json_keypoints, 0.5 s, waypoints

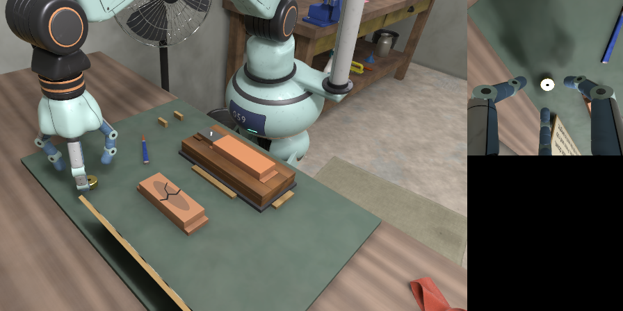R 615 82 60, 1 0 -100, -50 87 0, 69, tips 0 -42 146, 37 22 147, -37 21 146. Base. Camera 821 562 468, -63 -48 -61, -65 76 7
{"arm": {"points": [614.7, 81.8, 180.3, 637.6, 43.1, 60.5, 593.1, 120.1, 60.1], "thumb": [0.0, -42.3, 146.3], "index": [36.7, 21.6, 146.9], "middle": [-36.8, 21.2, 146.4]}, "base": [0.0, 0.0, 0.000]}

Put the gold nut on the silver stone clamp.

{"arm": {"points": [608.0, 82.4, 152.0, 622.0, 62.0, 32.2, 598.5, 103.2, 31.8], "thumb": [0.0, -19.1, 146.4], "index": [17.9, 10.3, 146.3], "middle": [-18.1, 10.1, 146.5]}, "base": [-0.3, -0.1, 0.000]}
